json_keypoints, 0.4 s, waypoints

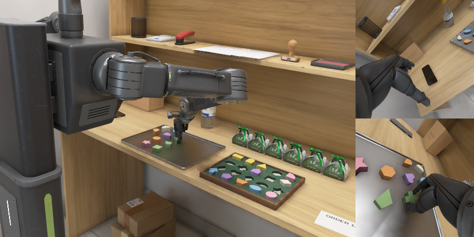R 514 -7 27, 0 0 -100, 55 84 0, 16, tips 13 19 105, 13 58 106, 5 37 62, -8 34 56, -17 33 50. L 361 414 281, 0 0 -100, -100 0 0, 81, tips 13 10 103, 18 -89 104, 3 -90 105, -11 -90 102, -24 -88 86. Base. Camera -454 -818 552, 72 61 -33, 66 -75 5
{"right": {"points": [514.6, -6.9, 147.3, 504.2, -22.1, 27.4, 523.9, 8.1, 27.3], "thumb": [12.6, 18.6, 104.6], "index": [12.5, 57.6, 105.9], "middle": [5.3, 36.9, 62.0], "ring": [-8.1, 33.7, 55.6], "little": [-17.5, 32.7, 50.2]}, "left": {"points": [361.1, 414.5, 401.1, 310.6, 414.3, 281.2, 411.2, 414.3, 281.0], "thumb": [12.7, 10.4, 103.3], "index": [17.7, -89.0, 104.3], "middle": [3.4, -89.5, 105.2], "ring": [-10.5, -90.1, 102.1], "little": [-23.6, -87.9, 85.7]}, "base": [0.0, 0.0, 0.000]}

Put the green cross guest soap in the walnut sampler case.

{"right": {"points": [514.7, -6.7, 144.8, 508.6, -15.1, 24.8, 519.6, 1.6, 24.8], "thumb": [13.5, 26.8, 103.4], "index": [13.7, 47.1, 103.7], "middle": [5.3, 36.9, 60.0], "ring": [-8.1, 33.7, 53.6], "little": [-17.5, 32.7, 48.7]}, "left": {"points": [361.2, 414.6, 401.1, 310.6, 414.4, 281.2, 411.2, 414.4, 280.9]}, "base": [-0.1, -0.1, 0.000]}
